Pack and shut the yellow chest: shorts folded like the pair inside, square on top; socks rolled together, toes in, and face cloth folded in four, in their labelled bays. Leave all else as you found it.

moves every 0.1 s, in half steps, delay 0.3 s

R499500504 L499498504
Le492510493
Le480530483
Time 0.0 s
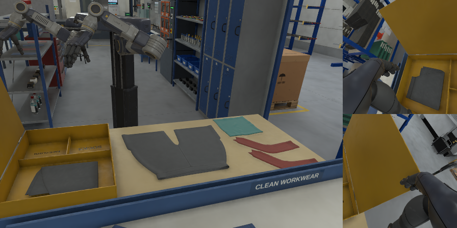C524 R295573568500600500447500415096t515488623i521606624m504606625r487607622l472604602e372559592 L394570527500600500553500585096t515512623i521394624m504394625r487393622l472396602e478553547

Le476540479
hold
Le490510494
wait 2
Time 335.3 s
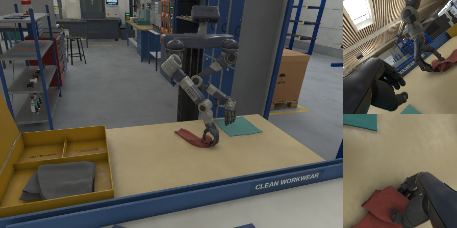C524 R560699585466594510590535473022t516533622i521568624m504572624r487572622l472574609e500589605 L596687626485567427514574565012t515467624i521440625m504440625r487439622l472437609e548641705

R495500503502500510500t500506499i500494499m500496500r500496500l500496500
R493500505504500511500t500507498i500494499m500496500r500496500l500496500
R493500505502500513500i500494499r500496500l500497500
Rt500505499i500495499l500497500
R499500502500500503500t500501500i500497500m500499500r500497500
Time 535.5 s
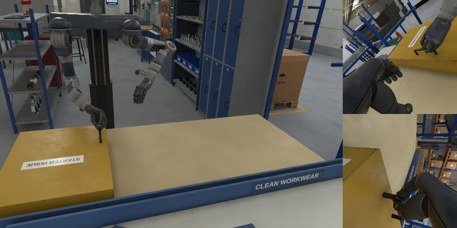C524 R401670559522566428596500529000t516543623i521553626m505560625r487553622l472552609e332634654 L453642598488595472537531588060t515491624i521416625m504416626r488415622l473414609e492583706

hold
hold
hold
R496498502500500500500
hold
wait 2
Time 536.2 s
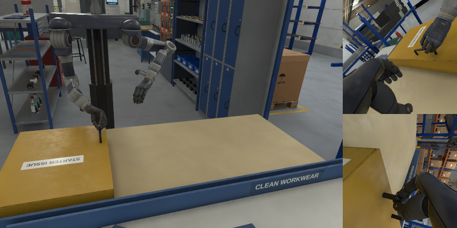C524 R401669559522566428596500529000t516542623i521552626m505560625r488552622l472552609e332634655 L453642597488595472537531588060t515491624i521416625m504416626r488415622l473414609e492583706

hold
Rt499517493i499488495m500495498r500498499
Rt500502500i500499500m500499500r500499500
Rt500499500i500501500m500501500r500502500l500502500
Rt500498500i499502500m500503500r500504500l500503500
R497500500t500497499i499502499m500504499r500505500l500504500
Rt499492500i500512501m500507500r500509500l500507500
Rt499484500i500518499m500515500r500518500l500517500
Rt499478501i500518499m500517501r500521500l500519501
Ri500514499l500515500
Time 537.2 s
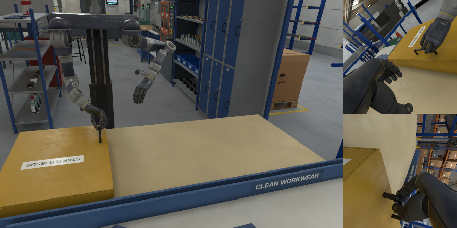C524 R401669559522566428596500529010t516537624i521558626m505565625r487558622l472557609e332634654 L452642597488595472537531588060t515491624i521416625m504416626r488415622l473414609e492583706

Rm499504500r500508499l500511499
Rm499499500
hold
hold
hold
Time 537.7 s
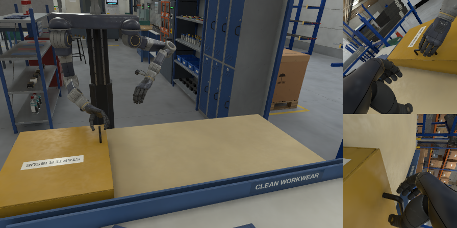C524 R401669559522566428596500529050t515515625i521579626m504581625r487579621l472580609e332634654 L452642597488595472537531588060t515491624i521416625m504416626r488415622l473414609e492583706

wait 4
R494498500
hold
hold
hold
R493480515t500493500i500507500m500506500r500507500l501507500 Lt500507500i500493500m500492499r500492500l500493498
R488462526t500490500i500510500m500510500r500510500l501508500 Lt500516500i500484500m500484499r500484500l499486495
R487452531 Lt500520499i500481499m500480500r500480500l499484493
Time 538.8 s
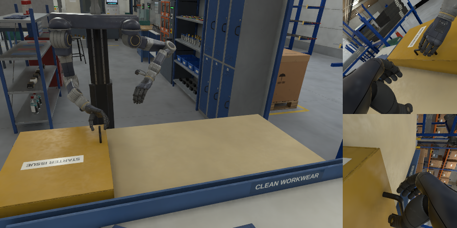C524 R401669559522566428596500529050t515515625i521579626m504580625r487580621l472581609e332634654 L452642597488595472537531588060t515491624i521416625m504416626r488415622l473414609e492583706

R487452531501500498500t500497500i500502500m500502500r500502500
R488456529507504495500t500492500i500507500m500507500r500508500l499507497 Li500495499
R489460525512508492500t500484499i500512500m500515500r500512500l499513494
R489460522516512490500t500484498i500516498m500517499r500516500l499513494
R486460522519514490500m500510499r500510500l500508496
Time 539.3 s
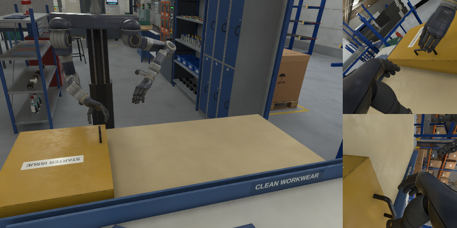C524 R399659566523566429596499529069t515505625i521589626m504589625r487589621l473590609e332631662 L452642598488595472537531588096t515511623i521395624m504394626r488394622l472396602e492583706

R483460520520514489500r500505500
R480460520522514487500
R480460520523514486500
R479460519523514486500e517494514
R476462516522516487500
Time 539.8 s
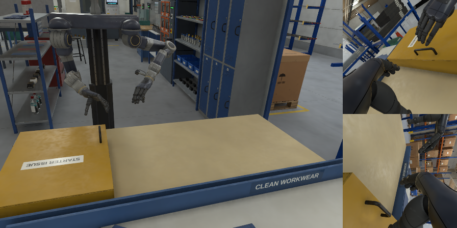C524 R395648572522576438598485516096t515488623i521606624m504606625r487606622l472604602e334629667 L453642597488595472537531588096t515512623i521394624m504394626r488394622l472396602e492583706

R474464515522516487500
R473468513523514486500
R471470512523514486500
R469472508522516487500
R471476506520514489500
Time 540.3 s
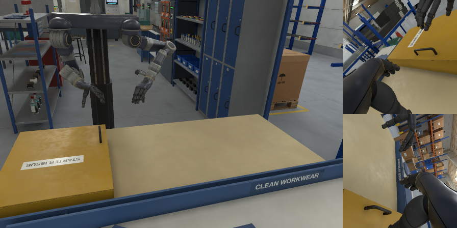C524 R389638578525584452596471497096t515488623i521606624m504606625r487607622l472604602e338628669 L453642598488595472537531588096t515512623i521394624m504394626r488394622l472396602e492583706

R470480503520514489500
R469482502520514489500
R470486501519512487500
R471490496518512489500
R473492495516512490500
